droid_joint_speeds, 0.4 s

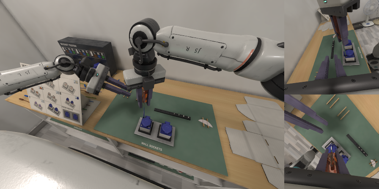R joints 99 -4 -87 83 -81 94 50, 386 93 216, -1 -1 -100, 60 -80 0, 25. L joints 48 81 -52 117 -54 48 -69, 430 187 216, 26 -79 -55, -96 -18 -19, 20. Torso joints 377. Base. Camera 144 24 545, 64 21 -74, 31 -95 0

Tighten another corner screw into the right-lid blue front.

[0.05, 0.00, -0.05, 0.01, 0.05, -0.06, 2.24, 1.00, 0.00, 0.00, 0.00, 0.00, 0.00, 0.00, 0.01, 0.84, -0.001, 0.000, 0.000, 0.000]
